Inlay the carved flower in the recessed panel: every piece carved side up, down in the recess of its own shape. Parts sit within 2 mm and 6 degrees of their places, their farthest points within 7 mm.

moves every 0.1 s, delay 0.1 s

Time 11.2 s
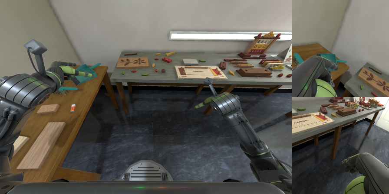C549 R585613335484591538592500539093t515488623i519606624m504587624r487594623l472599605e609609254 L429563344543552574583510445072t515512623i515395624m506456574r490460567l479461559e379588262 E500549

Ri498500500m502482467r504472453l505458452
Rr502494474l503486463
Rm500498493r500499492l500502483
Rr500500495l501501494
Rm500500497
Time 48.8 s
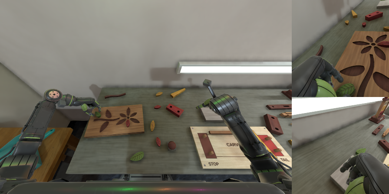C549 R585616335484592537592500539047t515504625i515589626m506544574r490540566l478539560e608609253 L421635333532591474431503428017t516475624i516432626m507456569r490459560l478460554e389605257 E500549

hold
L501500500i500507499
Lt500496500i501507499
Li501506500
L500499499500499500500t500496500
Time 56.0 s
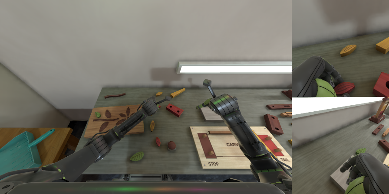C549 R585616335484592537592500539047t515504625i515589626m506544574r490540566l478539560e608609253 L521644352539591513526503404011t515472624i515436626m507457574r490460566l478461560e446620278 E500549

Lt500498500i500504499
Lt501491497i502510496m500500498r500500498l500499498
Lt502484495i503516494m500500497r500500497l501500497
Lt502483494i503516494m500500497l501499497
Lt501483495m500500497r500500497l501499497
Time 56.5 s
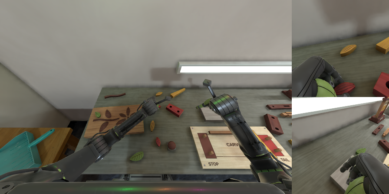C549 R585616335484592537592500539047t515504625i515589626m506544574r490540566l478539560e608609253 L521644352539591513526503404009t515471624i516439625m507456572r490460564l479461557e446620278 E500549

Lm500500497r500500497
Lm500500497l500500498
Lt502483495m500500497r499500497l500500498
hold
L499497499m500500497r500499497l500499498
L499489499
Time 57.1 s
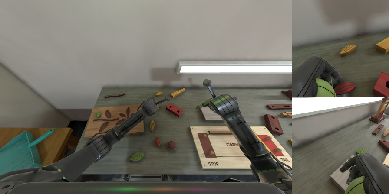C549 R585616335484592537592500539047t515504625i515589626m506544574r490540566l478539560e608609253 L521644352539591513526503404008t515471624i516439625m507456567r490460559l479460553e446620278 E500549

L498480499m500500497r500499498l500499498e499494508
L494470498500502500500
L486464495500505500500
L472469491500509500500t503483495m500499499r500499499
L459478487500513500500e451494501
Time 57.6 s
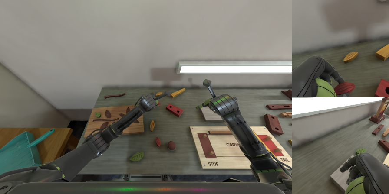C549 R585616335484592537592500539047t515504625i515589626m506544574r490540566l478539560e608609252 L518633351539591512523503403008t515471624i516439625m507456563r490459557l478458551e443618282 E500549

L452487485499516499500e440492496
L450493484499517499500e440491488
L450498483499517500500e442489482
L451499484499516500500e444485479
L451499484499516499500
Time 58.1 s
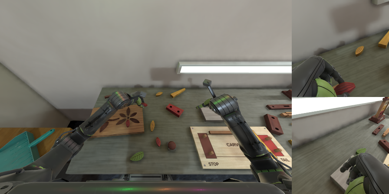C549 R585616335484592537592500539047t515504625i515589626m506544574r490540566l478539560e608609253 L493627343541591500495502400009t516471624i516439625m507455563r490458556l478458551e414614277 E500549

L451499484499517499500
L454500485499516500500
L458504486499514500500
L469511490499510500500
L481518493499507500500
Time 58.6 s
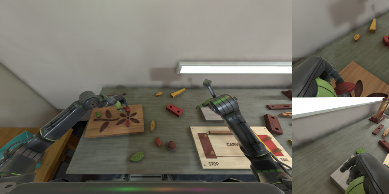C549 R585616335484592537592500539047t515504625i515589626m506544574r490540566l478539560e608609253 L467628334539591486466501406009t516471624i516439625m507455563r490458556l478458551e388601264 E500549

L491519496
L497515499500501500500
L501508500
hold
L500499499
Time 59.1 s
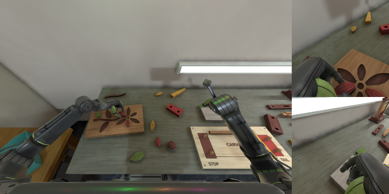C549 R585616335484592537592500539047t515504625i515589626m506544574r490540566l478539560e608609253 L462636333538591483460500408009t516471624i516439625m507455563r490458556l478458551e386601259 E500549

hold
L500500499
L500502500501502500500
L500504500501503501500
L500503500501502501500
L500502500
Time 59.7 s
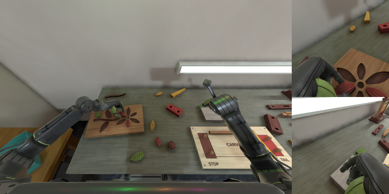C549 R585616335484592537592500539047t515504625i515589626m506544574r490540566l478539560e608609253 L462637333537591483458500409009t516471624i516439625m507455563r490458556l478458551e386601260 E500549

hold
hold
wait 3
L501499499
hold
hold
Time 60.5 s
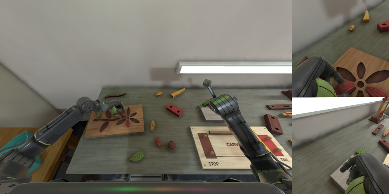C549 R585616335484592537592500539047t515504625i515589626m506544574r490540566l478539560e608609253 L462638333537591483457501410009t516471624i516439625m507455563r490458556l478458551e386601260 E500549

hold
L500500500
L500501500501499500500
L500503499
L499504499
L499504499
L500505499
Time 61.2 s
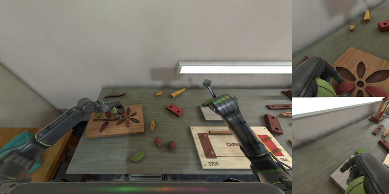C549 R585616335484592537592500539047t515504625i515589626m506544574r490540566l478539560e608609253 L462639333537592484458502409009t516471624i516439625m507455563r490458556l478458551e386602259 E500549

hold
L500505499499500501500
hold
hold
L500502499t500487497i501512497
